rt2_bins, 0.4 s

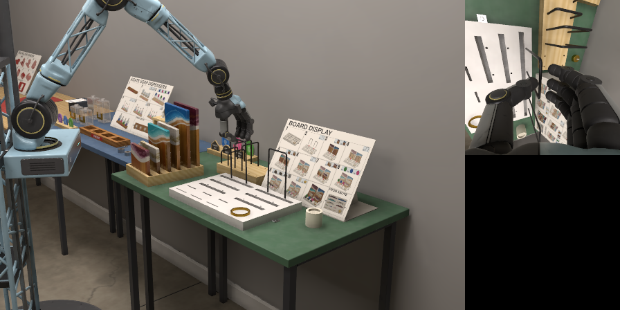R 782 128 213, 30 20 -93, 77 52 36, 16, tips 0 -21 176, 30 19 178, 0 19 178, -30 18 178. Base. Camera 505 -2070 812, 11 95 -29, 99 -12 0

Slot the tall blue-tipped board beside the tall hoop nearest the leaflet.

0 112 131 159 128 129 126 215 128 127 128 128 129 128 128 129 128 128 129 128 128 128 128
